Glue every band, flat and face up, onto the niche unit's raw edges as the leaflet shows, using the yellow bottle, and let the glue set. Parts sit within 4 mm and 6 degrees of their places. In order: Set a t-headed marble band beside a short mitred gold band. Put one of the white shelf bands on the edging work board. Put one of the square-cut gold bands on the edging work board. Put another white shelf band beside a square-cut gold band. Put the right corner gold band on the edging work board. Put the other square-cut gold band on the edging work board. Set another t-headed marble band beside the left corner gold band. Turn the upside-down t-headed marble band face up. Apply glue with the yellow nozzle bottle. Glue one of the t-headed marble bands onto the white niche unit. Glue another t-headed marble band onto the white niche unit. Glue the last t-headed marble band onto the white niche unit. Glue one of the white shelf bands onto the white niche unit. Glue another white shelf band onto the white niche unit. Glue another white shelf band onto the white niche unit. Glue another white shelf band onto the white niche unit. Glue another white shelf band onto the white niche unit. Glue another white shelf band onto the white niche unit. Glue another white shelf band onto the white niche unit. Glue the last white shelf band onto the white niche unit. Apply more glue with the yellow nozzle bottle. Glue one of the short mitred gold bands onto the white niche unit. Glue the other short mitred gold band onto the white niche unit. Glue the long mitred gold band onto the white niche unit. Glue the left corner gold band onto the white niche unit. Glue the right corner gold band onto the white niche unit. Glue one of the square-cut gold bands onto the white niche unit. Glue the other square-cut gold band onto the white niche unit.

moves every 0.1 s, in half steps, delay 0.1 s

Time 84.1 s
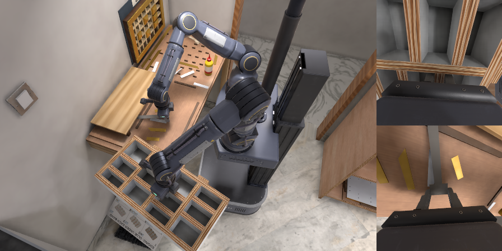C555 R469753443509597521497480598043e495656492 L477726332500600500560500580018e537622358

R475504550500472500500
R473504549502472501500e500508533
R471504549502470501500
R470502546500472500500
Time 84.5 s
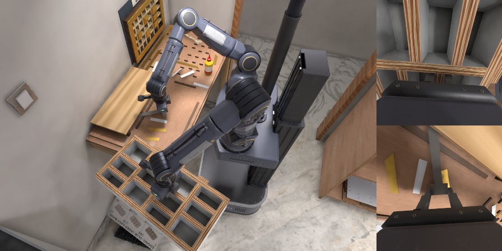C555 R464754452504598522479479596043e496657497 L478726332500600500560500580018e537622358

R468502542500472500500
R468502541500474500500
R481500527500484500500
hold
